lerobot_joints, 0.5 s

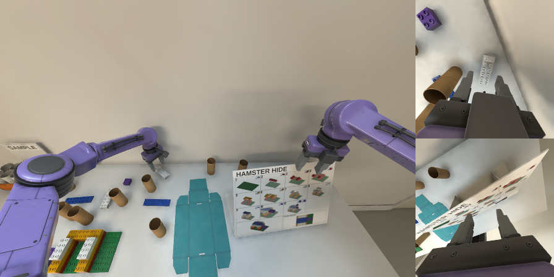R joints 127 80 68 116 -34 -125 -85, 421 -357 308, 0 0 -100, -26 -97 0, 51. L joints 95 30 58 63 -49 -78 100, 620 255 81, -1 0 -100, 78 -63 -1, 51. Torso joints 796. Base. Camera 134 -3 717, 73 -2 -68, -3 -100 0
{"right_j1.pos": 126.9, "right_j2.pos": 79.8, "right_j3.pos": 68.4, "right_j4.pos": 116.1, "right_j5.pos": -33.9, "right_j6.pos": -125.3, "right_j7.pos": -84.9, "right_grip.pos": 55, "left_j1.pos": 94.8, "left_j2.pos": 30.3, "left_j3.pos": 57.5, "left_j4.pos": 62.5, "left_j5.pos": -48.9, "left_j6.pos": -78.2, "left_j7.pos": 100.0, "left_grip.pos": 55, "t1.pos": 795.6, "forward.pos": 0.0, "left.pos": 0.0, "turn_left.pos": 0.0}

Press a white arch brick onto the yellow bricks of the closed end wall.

{"right_j1.pos": 126.9, "right_j2.pos": 79.8, "right_j3.pos": 68.4, "right_j4.pos": 116.0, "right_j5.pos": -33.7, "right_j6.pos": -125.4, "right_j7.pos": -84.9, "right_grip.pos": 55, "left_j1.pos": 92.1, "left_j2.pos": 28.2, "left_j3.pos": 57.1, "left_j4.pos": 60.9, "left_j5.pos": -50.6, "left_j6.pos": -75.1, "left_j7.pos": 98.8, "left_grip.pos": 55, "t1.pos": 795.0, "forward.pos": 0.0, "left.pos": 0.0, "turn_left.pos": 0.0}
